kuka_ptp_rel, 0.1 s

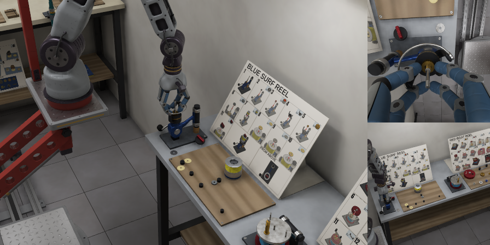R joints 34 22 136 0 22 147, 553 -212 123, 0 0 -100, -100 3 0, 20, tips 17 -19 147, 18 17 146, -18 8 146, -18 -7 146. Torso joints 481. Base. Camera -119 -1538 1105, 39 72 -58, 88 -47 1

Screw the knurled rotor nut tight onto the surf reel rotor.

PTP_REL {A1 0.02, A2 -0.07, A3 -0.02, A4 0.00, A5 0.09, A6 -0.03}
GRIP(27.8)
SET_thumb({thumb_x 1.0, thumb_y -3.1, thumb_z 0.8})
SET_index({index_x 0.0, index_y 3.1, index_z 0.7})
SET_middle({middle_x 0.0, middle_y 5.1, middle_z 0.8})
SET_ring({ring_x 0.0, ring_y -5.2, ring_z 0.8})
